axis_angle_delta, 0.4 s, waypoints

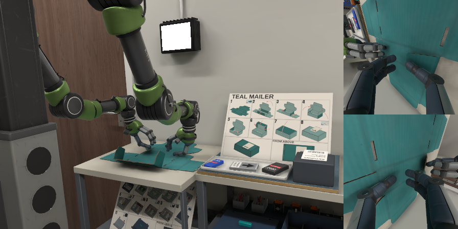R 630 -32 28, 10 71 -70, -10 71 70, 18, tips 0 -17 145, 12 18 146, -12 18 147. L 627 91 51, 10 -71 -70, 10 71 -70, 19, tips 0 18 145, 12 -18 146, -12 -17 146. Base. Camera -515 -709 418, 85 50 -16, 50 -87 -6

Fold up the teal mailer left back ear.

right position: 0.0 -4.4 2.2; rotation: 0.29 0.88 0.38 0.3; gripper: 4.5; thumb: 0.0 -2.6 0.4; index: 0.0 0.0 0.0; middle: 0.0 0.0 0.0
left position: 0.2 -0.9 -2.3; rotation: -0.52 0.07 0.85 0.1; gripper: 1.9; thumb: 0.0 0.1 0.0; index: 0.0 0.0 0.0; middle: 0.0 0.0 0.0
base: 0.0 0.0 0.0
